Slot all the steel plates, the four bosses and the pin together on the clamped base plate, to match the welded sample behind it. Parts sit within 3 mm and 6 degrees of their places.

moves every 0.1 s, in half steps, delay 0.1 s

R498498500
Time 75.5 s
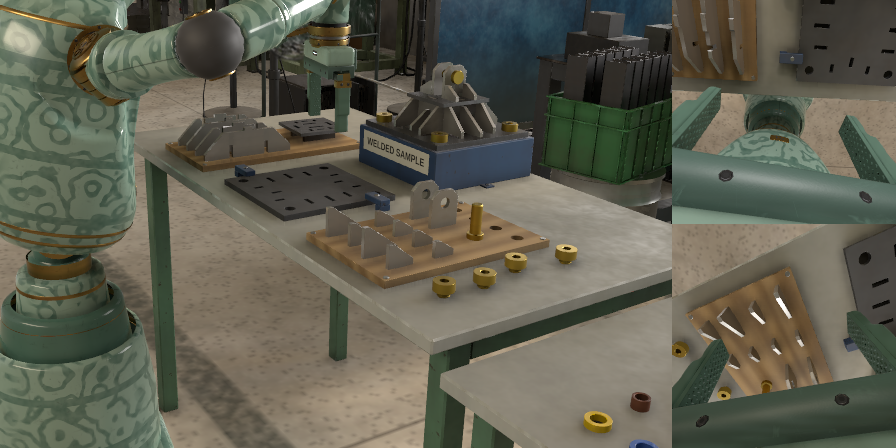C521 R497587599500600500461500592110e457547540 L453567695500600500537500407110e409521751

R498492500 L498492500
R498478500e500492500 L496476499e487470493
R496460499500500498500e500476500 L494458499500500498500e478448488
R494446497e498464502 L494448497e476438485
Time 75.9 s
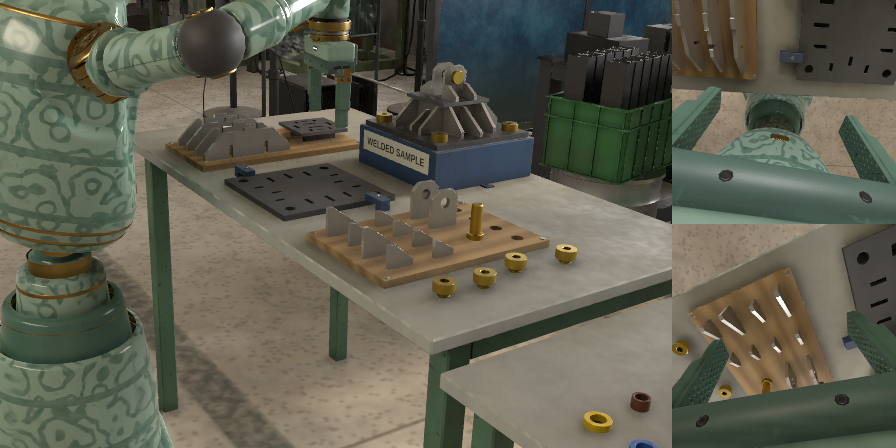C521 R497583599501600501461500592110e457545540 L453562695500600500538500407110e407515750

R496446497e499462504 L496448497e483446484
R502454500e499462506 L502454500e486450487
R504466503e499466504 L504466503e490456490
R502480502e501474504 L504480503e495468495
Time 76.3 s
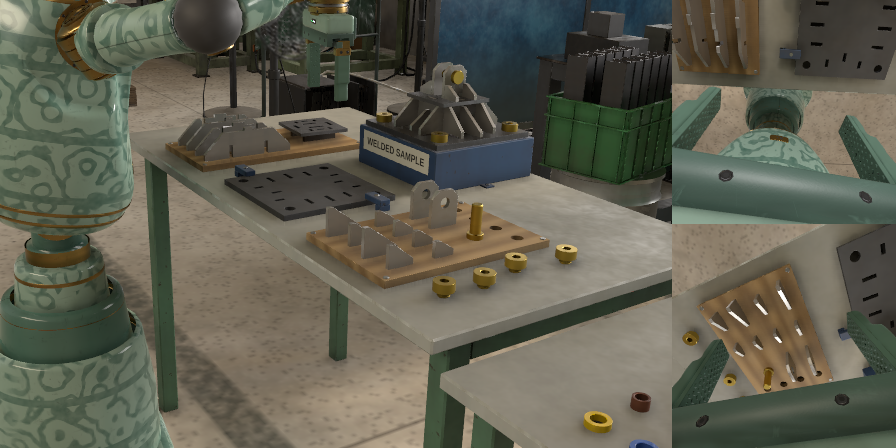C521 R497573599501600501461500592110e456537541 L453553695500600500537500407110e404504747

Re502490502
L500500500500500502500
R500502500500500502500
R500498500
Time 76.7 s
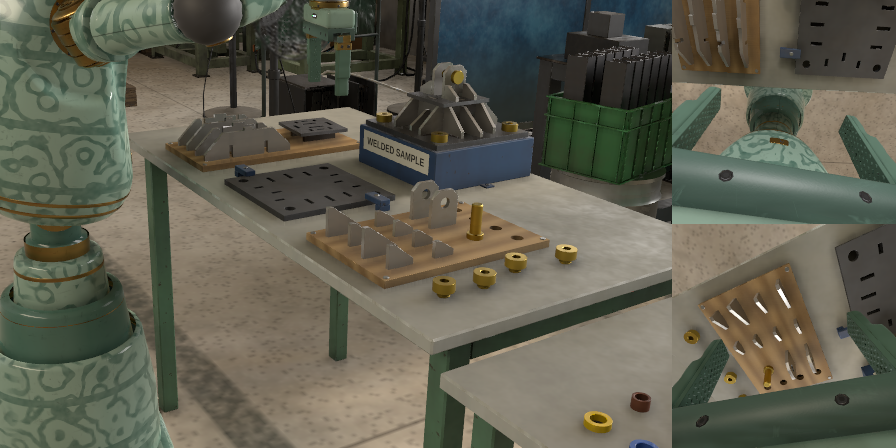C521 R497573599500600501461500592110e456536541 L453552695499600500538500407110e404502747

hold
B500497502
B501489506
B503477513
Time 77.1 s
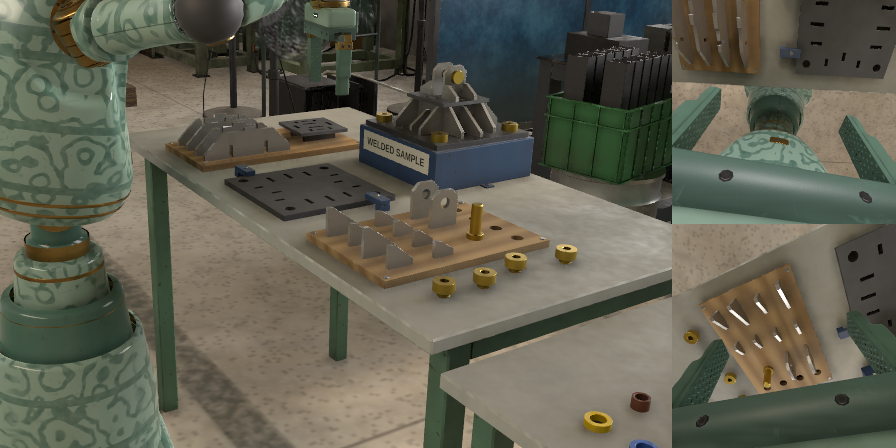C521 R498572599500600500461500592110e458535540 L453552694500600500538500408110e404502746

B505465519
L503500494 B506456524
B507451528
B508448530
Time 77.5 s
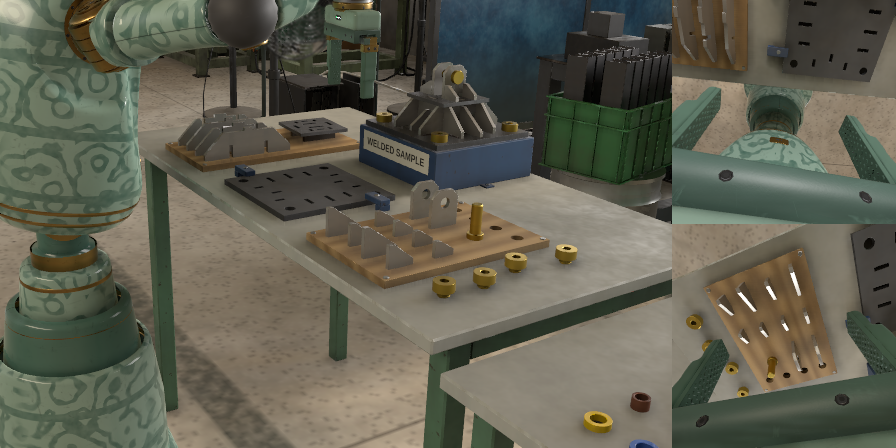C521 R510573593500600501455500589110e474535532 L459552685499600500544500410110e406502733

B507449529
B507453526
B506460522
B504470517
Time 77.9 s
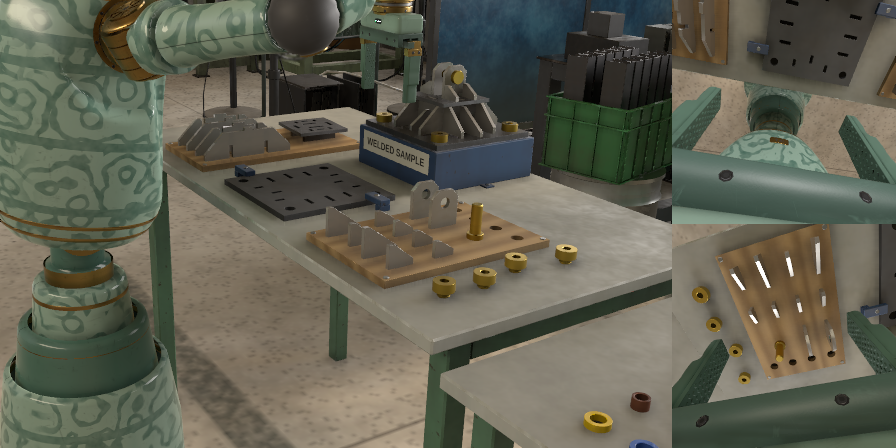C521 R524573587500600501448499585110e493535524 L466552675499600500551500414110e410502719

B502482511
hold
hold
hold
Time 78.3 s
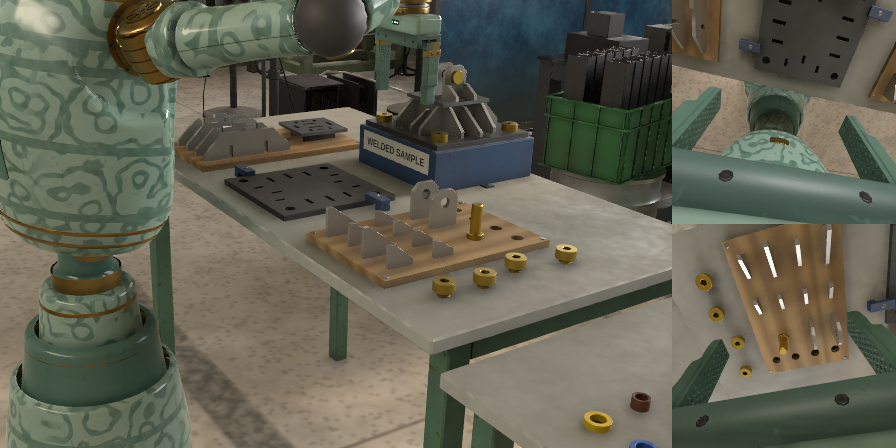C521 R527572587500600501446499584110e497535522 L468552673499600500553500415110e410502716

hold
hold
R500508502500486500495 L493514515500500500495
R499516506500468500484 L485530534500500500481
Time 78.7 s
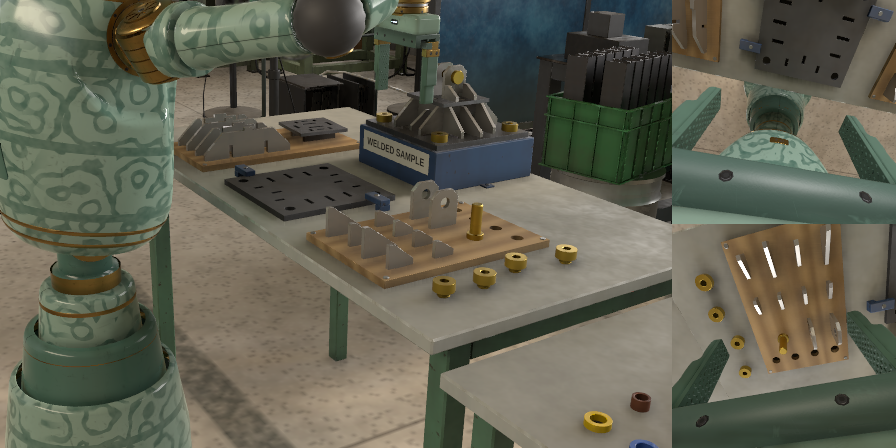C521 R527573587500600501443499582106e497536523 L467553674499600500553500415105e410503717

R498522508500450500500 L479550555
R498526508500438500489 L474562568500500500481
R498528508500432500500 L471572576
R498524508500428500489 L470574580500500500478
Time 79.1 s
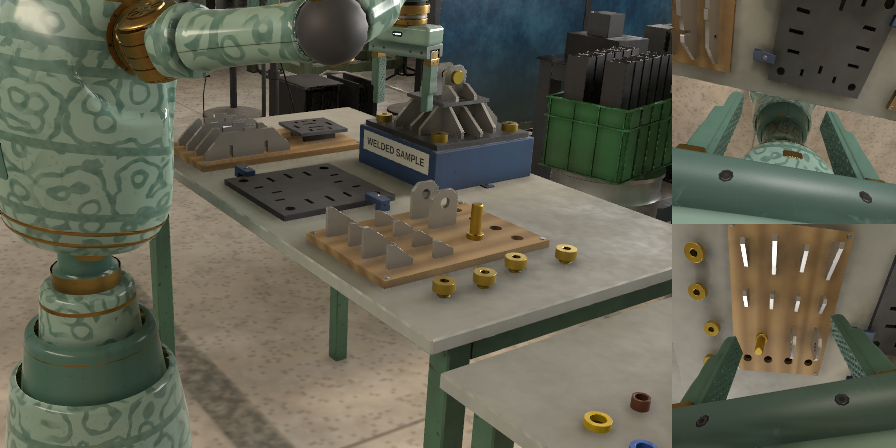C521 R527579588500600501415499552083e498539523 L462566687499600500553500415072e403512729

R498522508500426500500 L470576582
R498522508500428500489 L468576581500498498478
R499522506500428500500 L468576581
R499520506500426500489 L470576580500500500496
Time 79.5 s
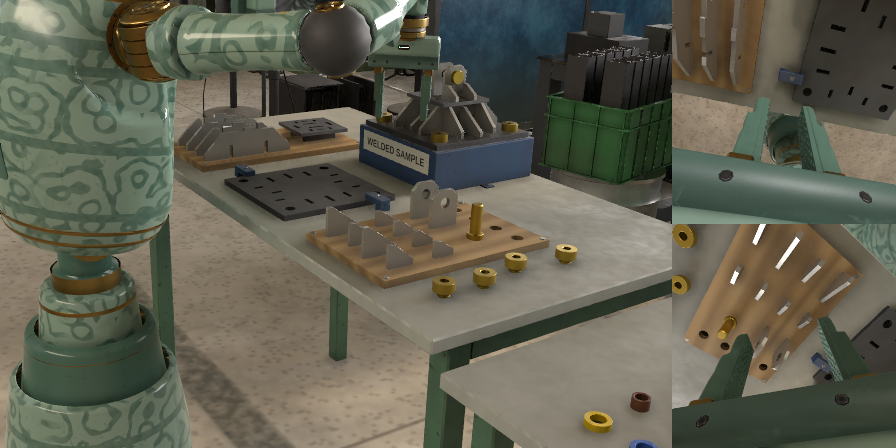C521 R527584590500600500400500501061e499543524 L456583705500600499553499415027e392525740

R499520506500426500500 L470576580
R499520506500428500489 L470576580502500500500
R499520504500428500500 L470576582
R499520504500426500489 L470574580
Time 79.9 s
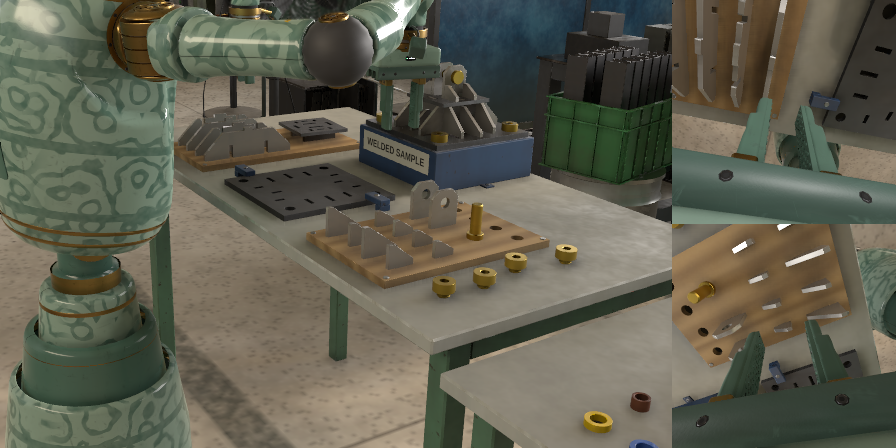C521 R527588591500600500413500450039e500546525 L449599722500600500553500415023e382537746

R499520506500426500500 L474570568
R499520506500428500496 L479564553
R499520504500428500500 L490552531
R499520504500426500500 L496540511
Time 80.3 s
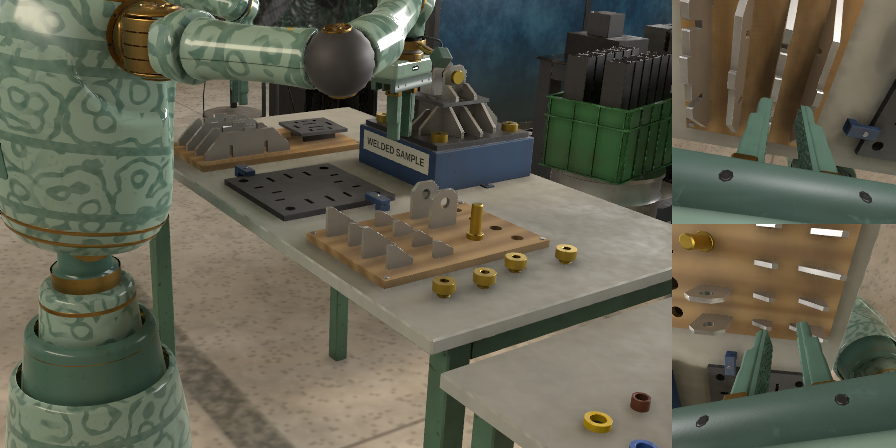C521 R527592593500600500451500413024e501550526 L445613733499600500553500415023e376545747

R499520506500426500500 L500520502
R501522506500426500500
R498522508500428502500
R498524508500428502500
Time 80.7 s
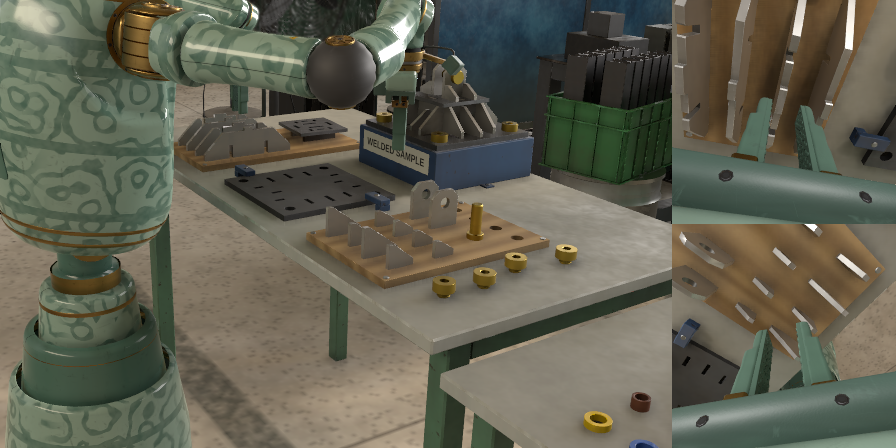C521 R527597594500600500503500400024e502554527 L445616734499600500553500415023e376547747

R500526508500430500500 L498500500
R498528508500436500500
R499524506500450500500
R499516504502466500500
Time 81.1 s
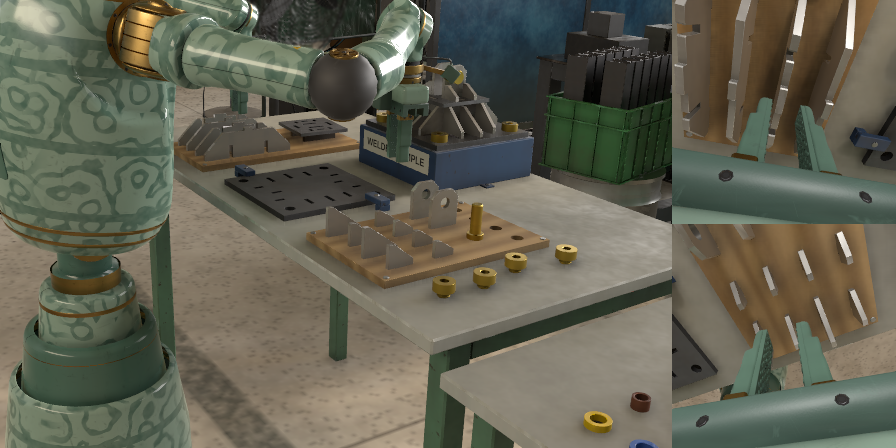C521 R527603596500600499546500411024e502558529 L445616734499600500553500415023e376547747

R500508502502482500500
hold
hold
hold
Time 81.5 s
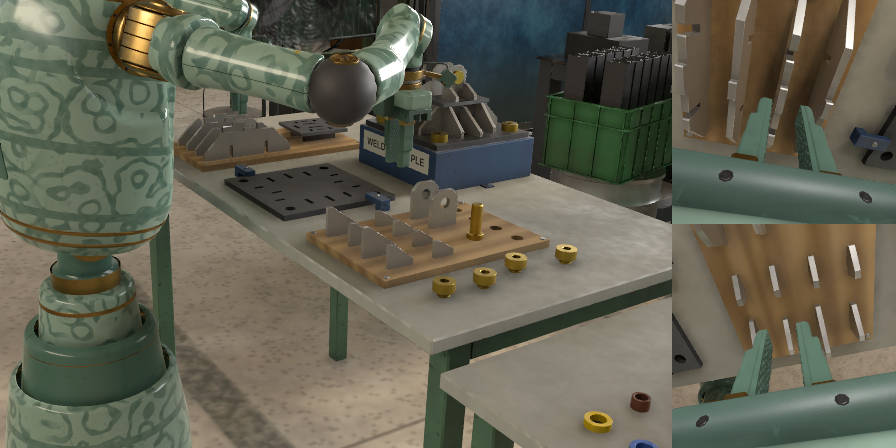C521 R527604596500600500553500415024e502559528 L445616734499600500553500415023e376547747

hold
L498518500
L496536501
L494548501
L496546499
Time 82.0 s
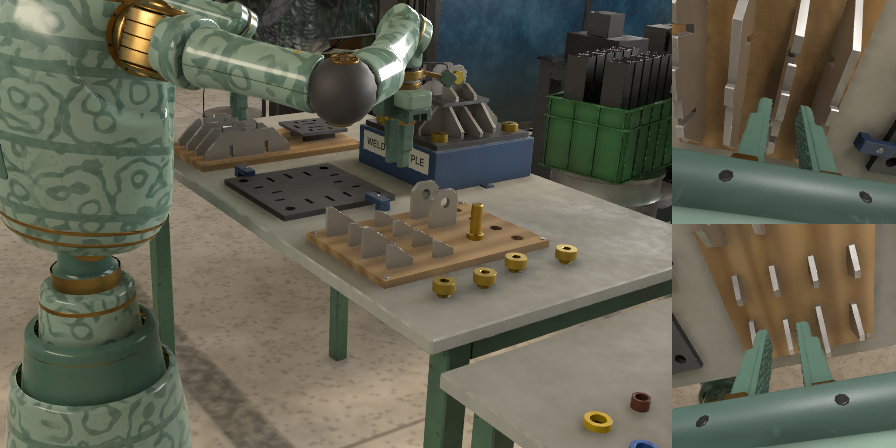C521 R527604596500600500553500415024e502559528 L444622734499600500553501415023e376550747

L500544498
L500538500
L500524500
R498500500
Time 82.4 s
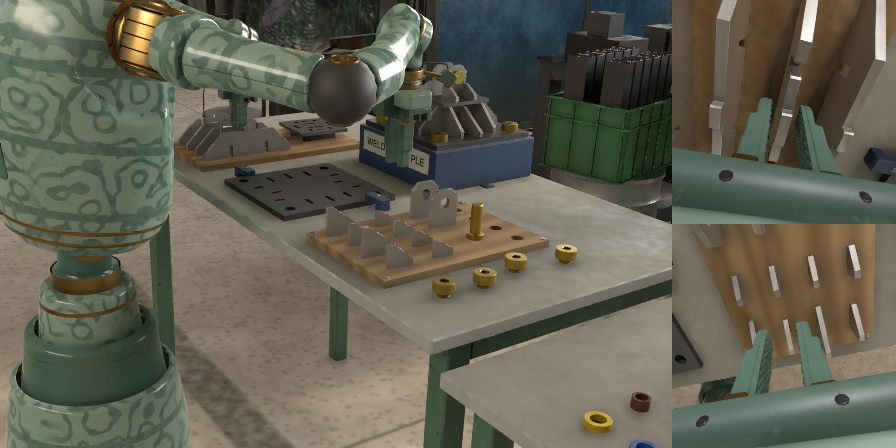C521 R527604596500600500553500415024e502559528 L444630734499600500553501415023e377553747

hold
L498498500500500500476
hold
hold
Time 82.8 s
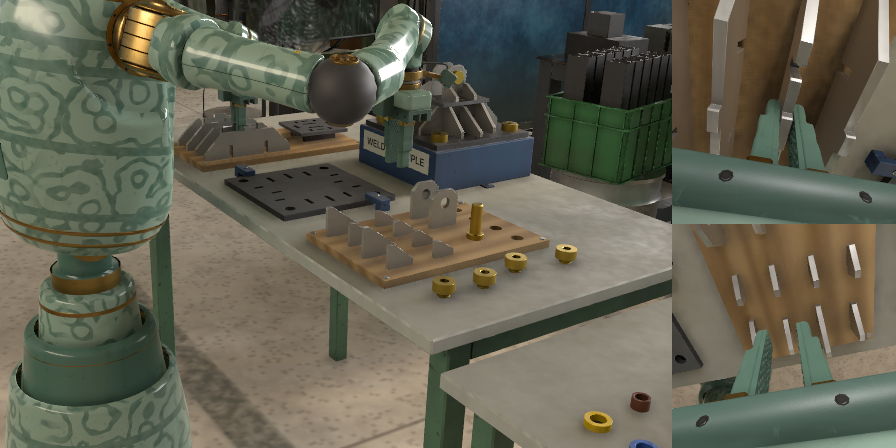C521 R527604596500600500553500415024e502559528 L444630734499600500553501415007e377553747

hold
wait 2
L500478498
L498456498
L500430498
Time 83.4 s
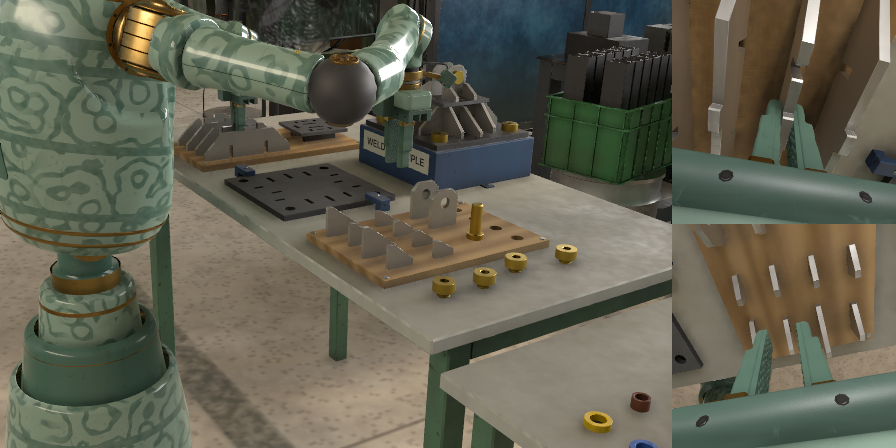C521 R527604596500600500553500415024e502559528 L444628734499600500553501415008e376552747

L503412494500498500500
L511412486500490500500
L521422476500482500500
L534440460500472500500
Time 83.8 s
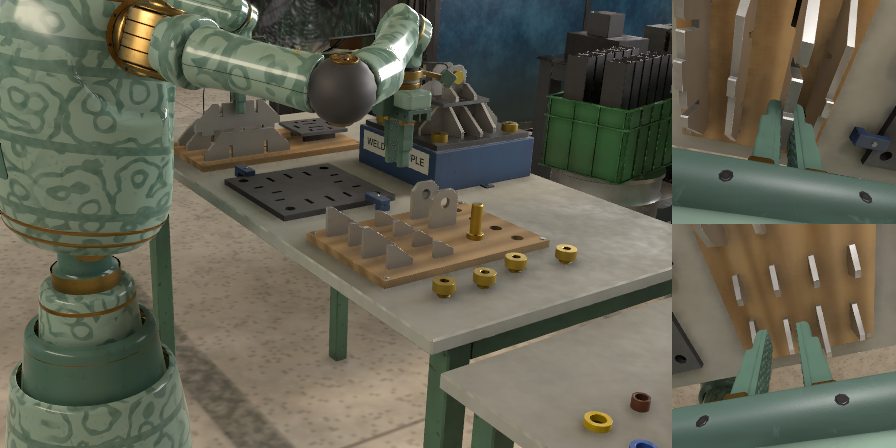C521 R527604596500600500553500415024e502559528 L445612732499600500557501418008e377544747

L547456446500464498500
L558474432500454498500
L564490423500446500500
L569504418500438500500
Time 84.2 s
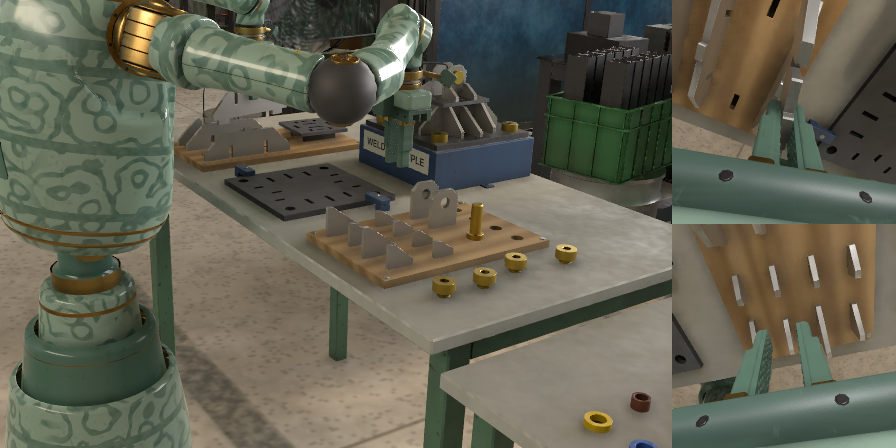C521 R527604596500600500553500415024e502559528 L456606720499600500579501438008e392538744

L572514414500434498500
L569520416500430498500
L569524416500430500500
L571524416500430500500
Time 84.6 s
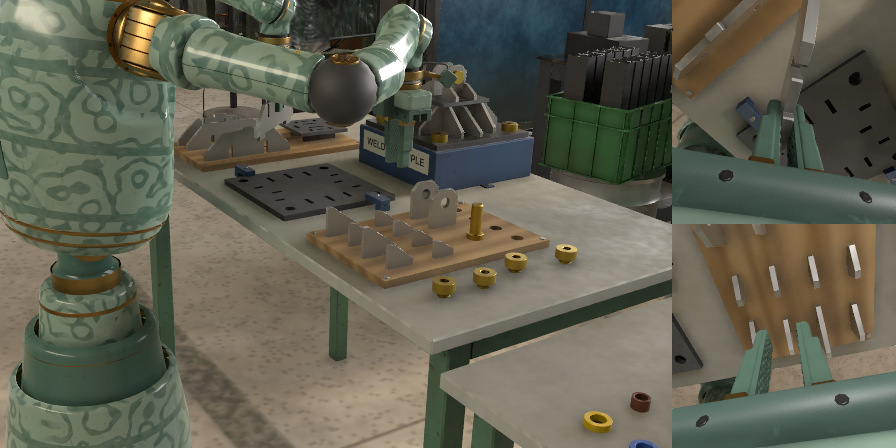C521 R527604596500600500553500415024e502559528 L471610703499600500599501483008e412536733

L574526413500430498500
L575526409500432498500
L573528410500440500500e585490400
Re500492500 L564526423500454500500e574474394
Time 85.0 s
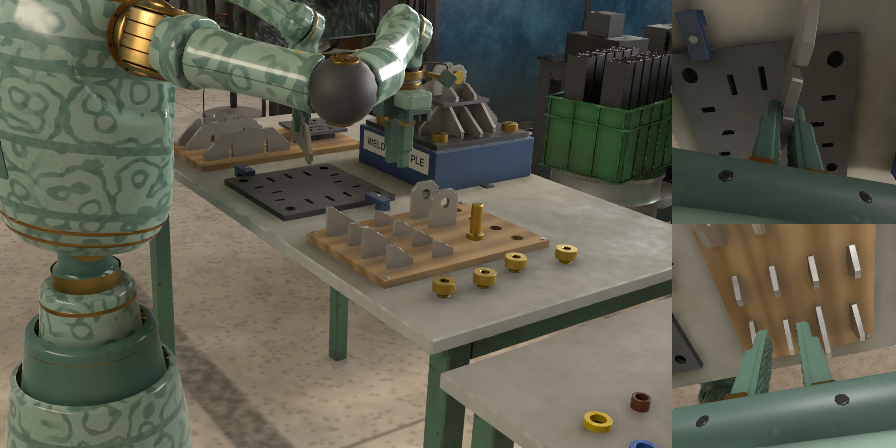C521 R527604596500600500553500415024e502559528 L487617685498600501594501533008e431535715

L552522441500466498500e558476399
L531522465500480498500e535492434
L513524484500490498500e518508469
L503516496e506508491
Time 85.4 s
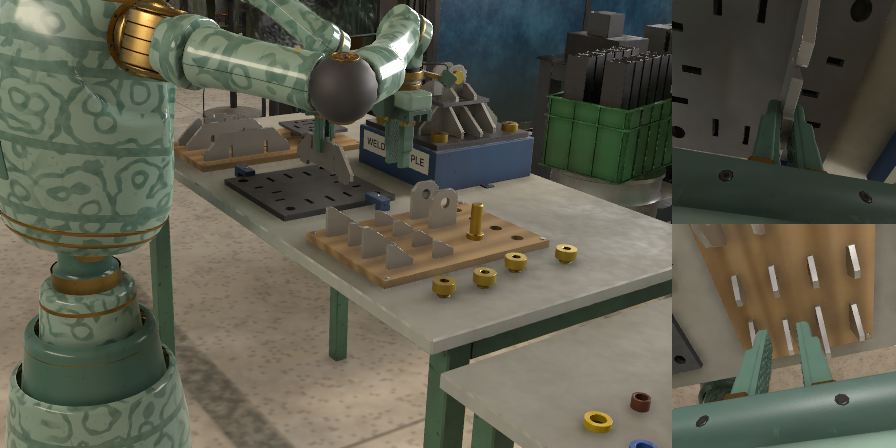C521 R527604596500600500553500415024e502558528 L496623674498600501585501552008e440534701

Le502504498
hold
L498494500
hold
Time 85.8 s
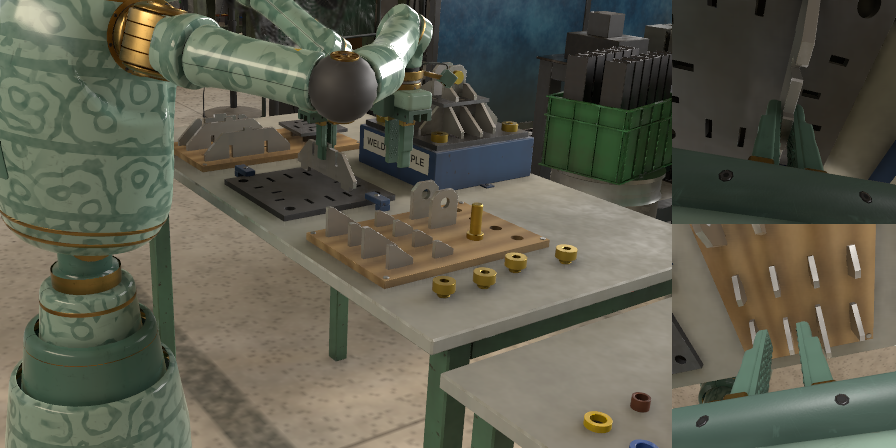C521 R527604596500600500553500415024e502558528 L496625674498600501585501553008e440534701

hold
hold
L498492500
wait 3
L500504502
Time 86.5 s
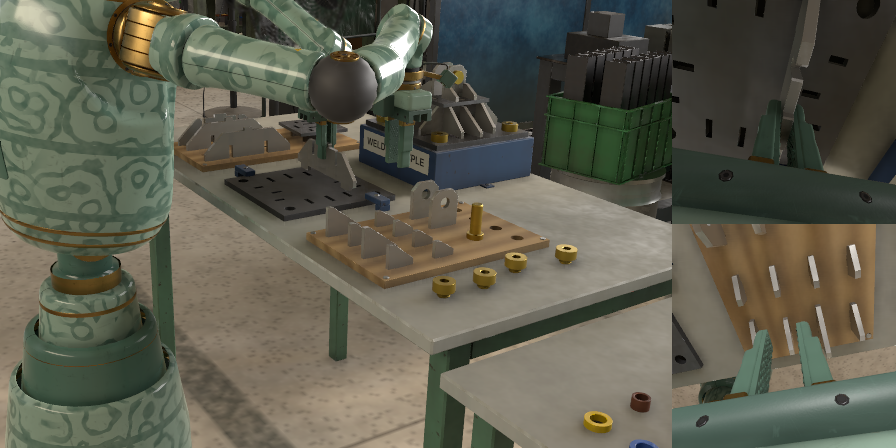C521 R527604596500600500553500415024e502558528 L496625674498600501585501553008e440534701

L501512504500500498500
L501512504
L500504502
L500498500
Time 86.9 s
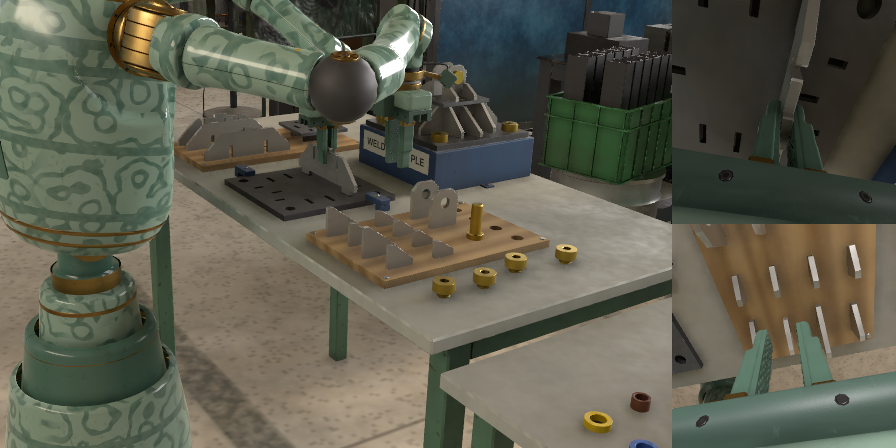C521 R527604596500600500553500415024e502558528 L497628674499600501585500553008e440536701

L500496500
L500496500
L496498499
L498498500
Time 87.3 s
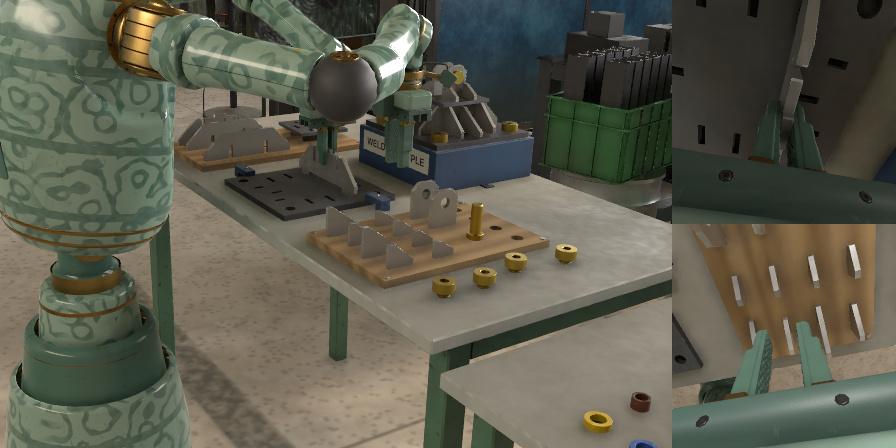C521 R527604596500600500553500415024e502558528 L497628674499600501585500553008e440537701

L498498500
L498502500
L498506500
L500504500
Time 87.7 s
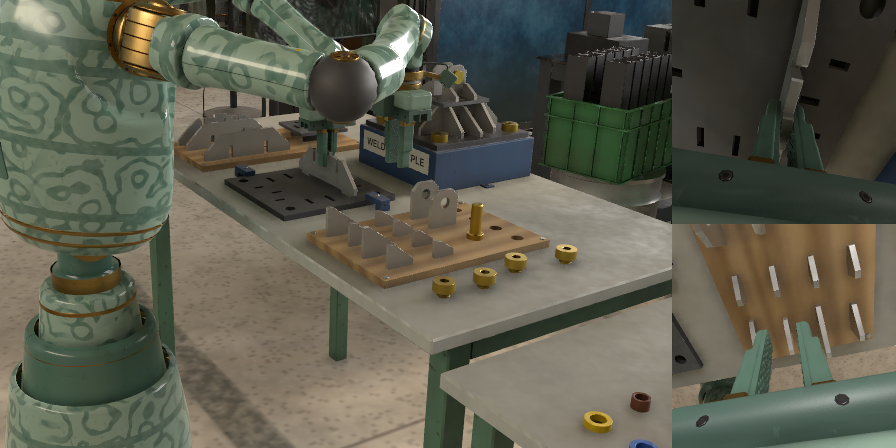C521 R527604596500600500553500415024e502558528 L497630674499600501585500553008e441538701

hold
hold
L498498500500500500512
hold
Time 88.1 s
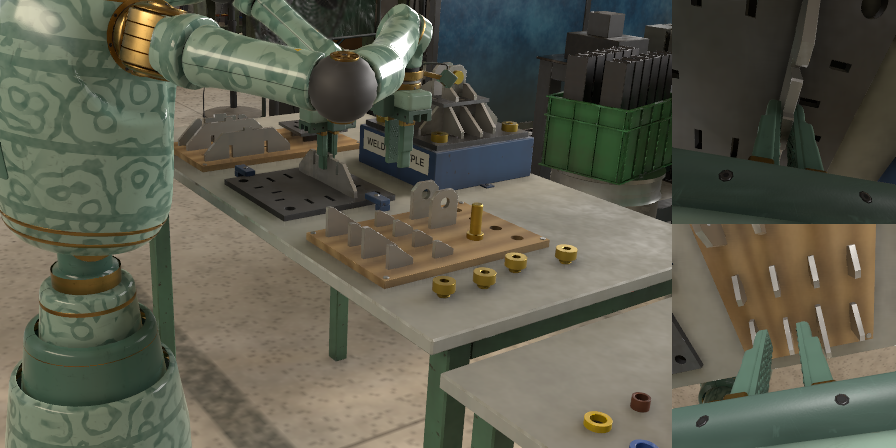C521 R527604596500600500553500415024e502558528 L497631674499600501585500553008e441538701

hold
hold
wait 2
L498476500
L498452500
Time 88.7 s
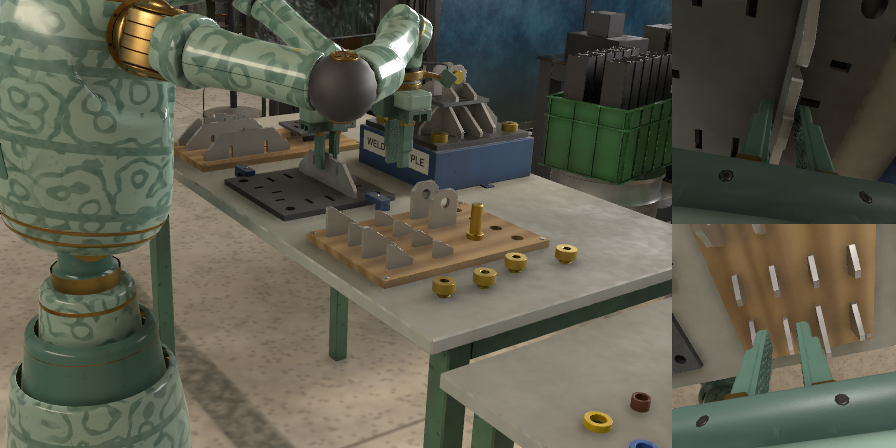C521 R527604596500600500553500415024e502558528 L497630674499600501585501553020e440537701

L498442502
L491450506500504500500e489462506
L477464526500510500500
L460478547500518500500
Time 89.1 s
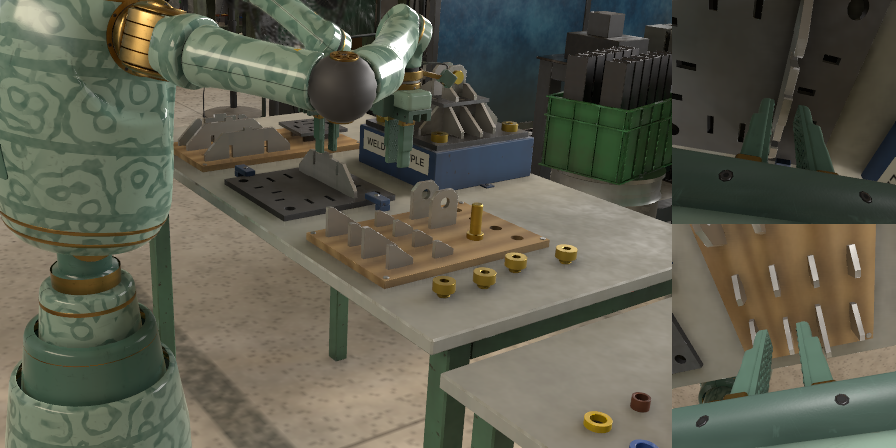C521 R527604596500600500553500415024e502558528 L496619676499600501586500551020e437529704

L441488572500530500500
L430492588500542500503
L423494593500550502500
L420494595500554502500
